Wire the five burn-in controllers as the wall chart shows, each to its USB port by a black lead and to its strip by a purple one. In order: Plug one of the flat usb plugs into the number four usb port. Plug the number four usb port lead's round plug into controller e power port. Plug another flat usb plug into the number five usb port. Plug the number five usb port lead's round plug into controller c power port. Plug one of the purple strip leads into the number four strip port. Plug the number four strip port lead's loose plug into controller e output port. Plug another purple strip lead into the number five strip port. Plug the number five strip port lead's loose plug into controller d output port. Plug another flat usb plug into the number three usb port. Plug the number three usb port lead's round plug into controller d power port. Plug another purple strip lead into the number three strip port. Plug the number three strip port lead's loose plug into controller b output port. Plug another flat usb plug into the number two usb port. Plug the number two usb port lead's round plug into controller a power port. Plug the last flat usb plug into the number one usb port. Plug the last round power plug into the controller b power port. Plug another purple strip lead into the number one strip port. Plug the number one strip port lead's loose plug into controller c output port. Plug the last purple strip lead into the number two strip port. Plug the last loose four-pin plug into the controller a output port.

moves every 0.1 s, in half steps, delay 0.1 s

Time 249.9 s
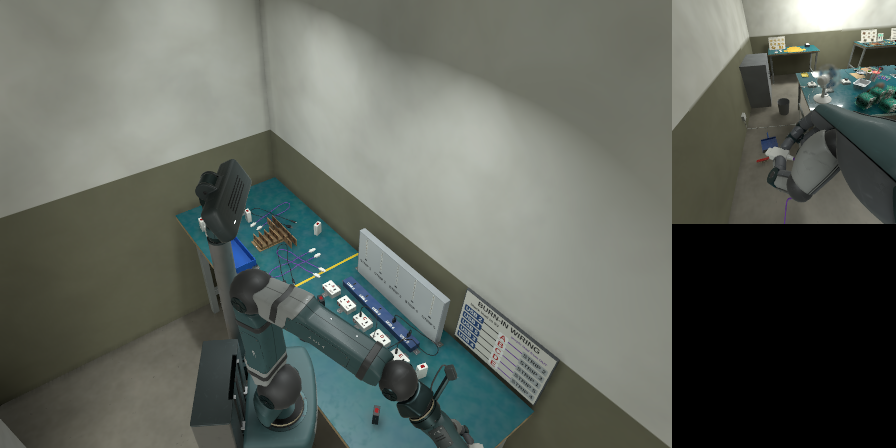C540 R571745354564574520518511402004t518533607i518559609m506545562e458695422

R437500400494528497500
R433500402494526497500
R427500405494528497500
R424500410494528497500
R419500414494528497500
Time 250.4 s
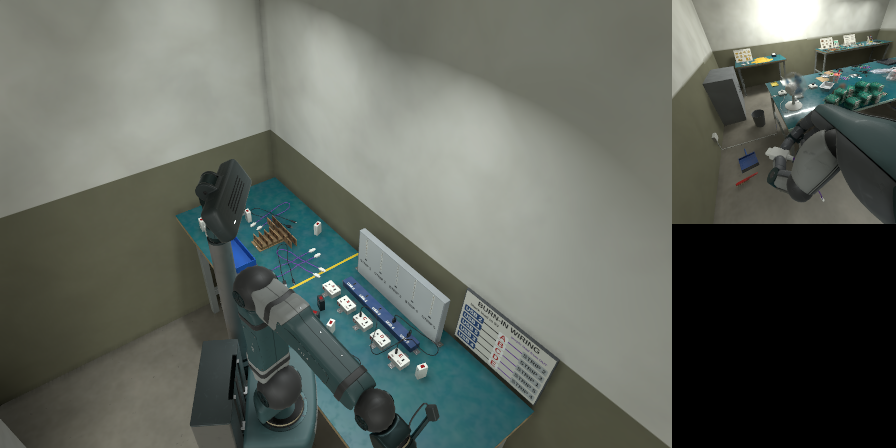C540 R555745330569572502494508400004t518533607i518559609m506545562e459695424

R414500417494528497500
R409502422494528497500
R409500426494526497500
R404500431494526499500
R403500435494526499500
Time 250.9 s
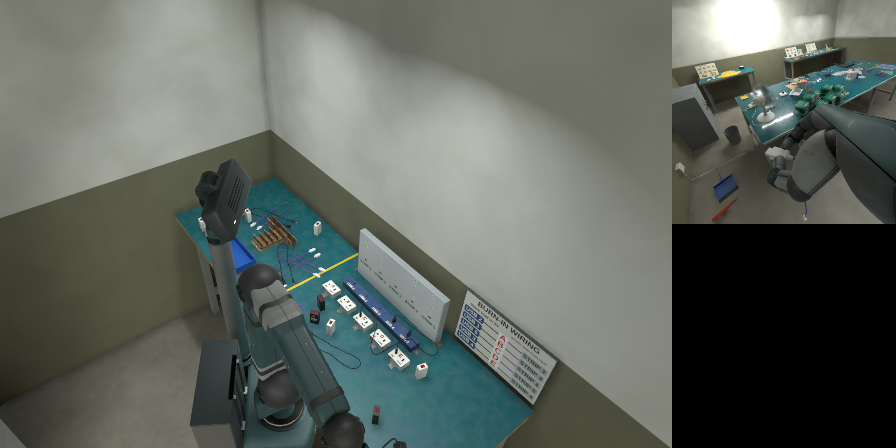C540 R533745311570570482472504404004t518533607i518559609m506545562e462695425

R408500444494524499500
R420500454494522499500
R438500468496516499500
R459500481498510500500
R477500490t502526482i506475479
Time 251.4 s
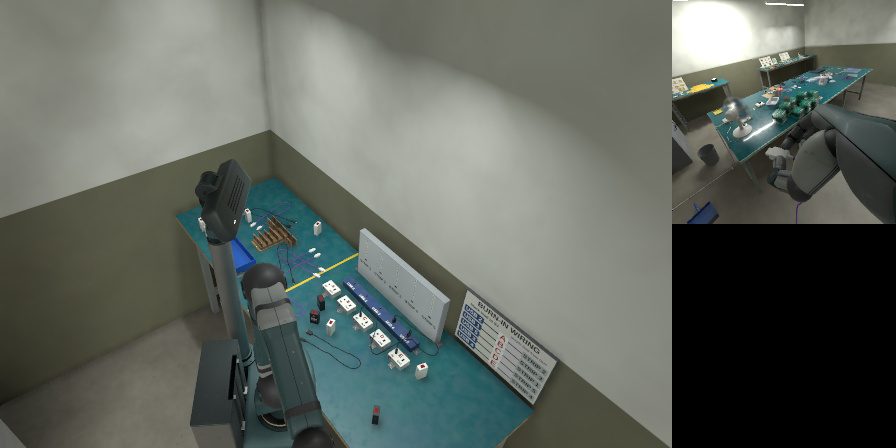C540 R516745300567568469457501410004t518533607i518559609m506545562e463695426

Rt501523485i505477482m500501499
Rt501519488i505480486m500501498
R498500500500500500500t500515491i503484489
R498500500t500513492i503485490
Rm500500501
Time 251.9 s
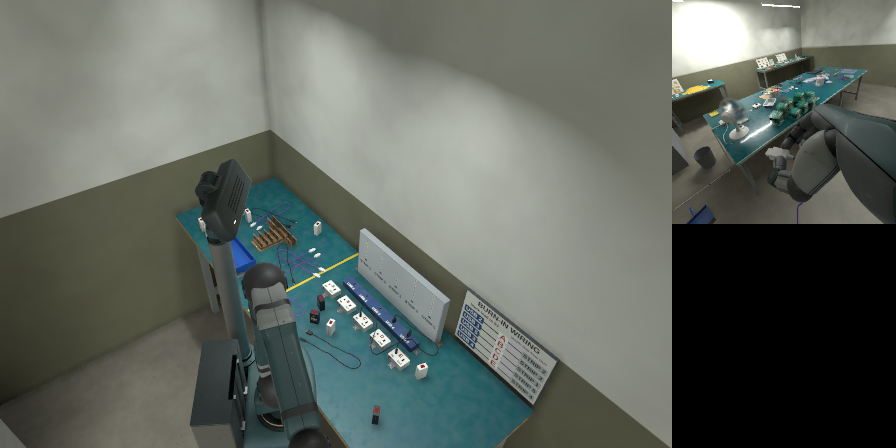C540 R515745300566568468456501410005t518533607i518559609m506546561e463695426

hold
R498500502
hold
R500500500500500500500
R500500500
